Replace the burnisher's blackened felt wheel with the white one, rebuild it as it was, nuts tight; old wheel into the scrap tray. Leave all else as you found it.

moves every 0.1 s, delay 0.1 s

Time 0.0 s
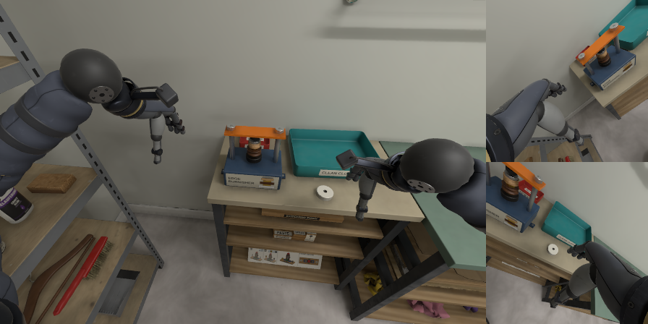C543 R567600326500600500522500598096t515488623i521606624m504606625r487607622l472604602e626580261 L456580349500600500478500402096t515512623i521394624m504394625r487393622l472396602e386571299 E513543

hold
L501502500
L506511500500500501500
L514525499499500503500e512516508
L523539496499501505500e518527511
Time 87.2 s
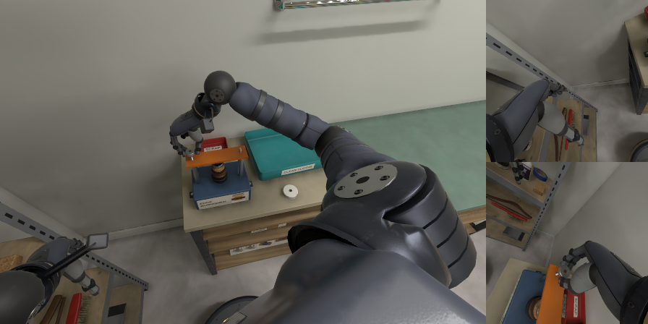C550 R462615353500600500400500504019t515528624i525562626m506563625r490543556l478542551e556599339 L416624277500600500568500427096t515512623i521394624m504394625r487393622l472396602e398613196 E457550

R500500499e483523487
hold
hold
hold
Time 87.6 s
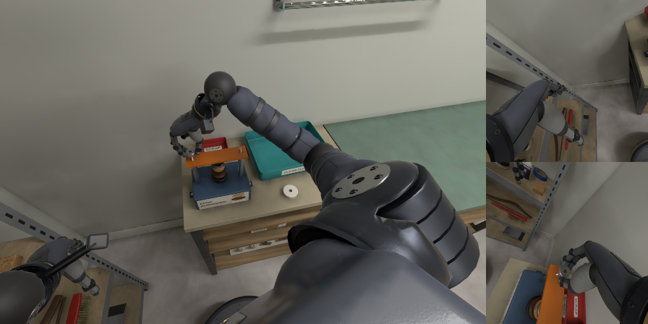C550 R462615353500600500400500504019t515528624i525562626m506563625r490543556l478542551e552605336 L416624277500600500568500427096t515512623i521394624m504394625r487393622l472396602e398613196 E457550

R507497496
R516496490
R530500485500502500500
R541506482500504500500
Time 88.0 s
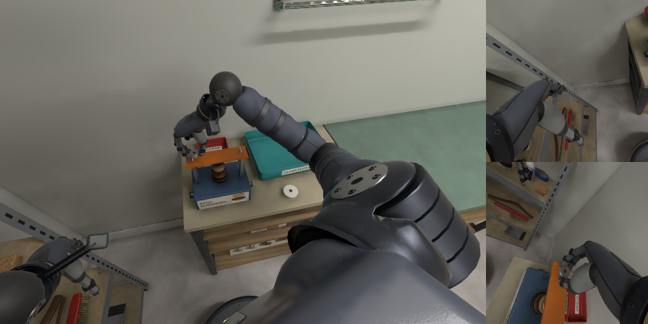C551 R469614349500600500400500505019t515528624i525562626m506563625r490543556l478542551e560605334 L416624277500600500568500427096t515512623i521394624m504394625r487393622l472396602e399613196 E457550

R548510481500505500500e554497477
R550512483500506500500e557495470
R550515486499507500500e552499461
R550516489499508500500e545504452
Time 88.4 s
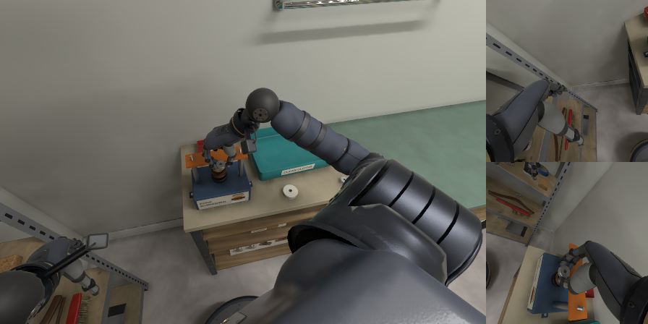C551 R487618342499600501401499513019t515528624i525562626m506563625r490543556l478542551e578604325 L416624277500600500568500427096t515512623i521394624m504394625r487393622l472396602e398613196 E457550

R551518492500508499500e539507445
R551519495500508499500e532507441
R551519498499509499500e525508439
R552520500499510499500e518505439
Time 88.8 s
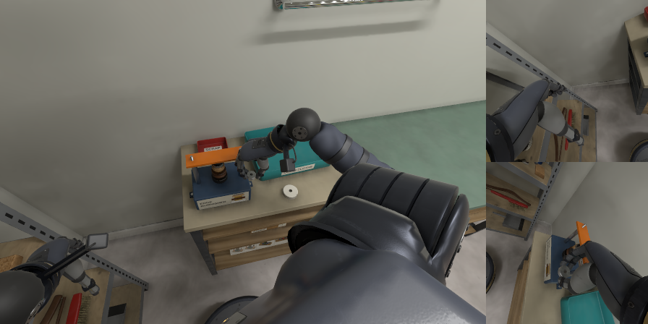C550 R510626339499600500403499525019t515528624i525562626m506563625r490543556l478542551e596606302 L416624277500600500568500427096t515512623i521394624m504394625r487393622l472396602e398613196 E457550

R552521503500510499500
R551522505500510499500e504505447
R550522508500510499500e498507455
R549523510500509500500
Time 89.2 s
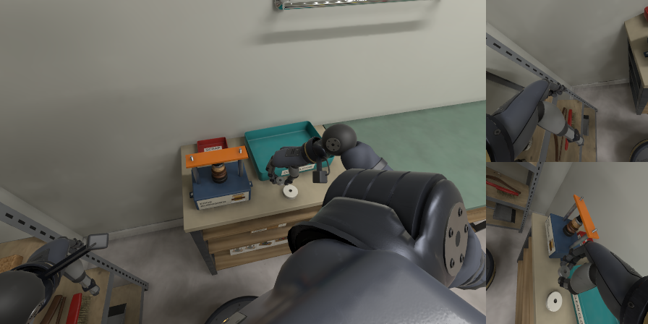C550 R535636342500600500409500541019t515528624i525562626m506563625r490543556l478542551e601609272 L416624277500600500568500427096t515512623i521394624m504394625r487393622l472396602e398613196 E457550

R548523513500509500500
R547523514500509499500
R546524517500508499500
R545525519500507500500
